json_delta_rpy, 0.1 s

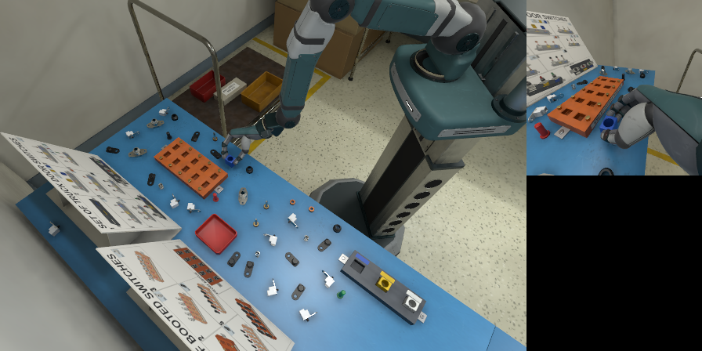R 639 48 37, 44 51 -73, 76 -65 0, 24, tips 15 27 124, 24 66 126, 6 66 125. Base. Camera 609 645 870, -7 -53 -85, -99 10 2

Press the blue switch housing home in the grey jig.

{"arm": {"position": {"x": -0.6, "y": 0.7, "z": 11.7}, "grip": 0.09}}
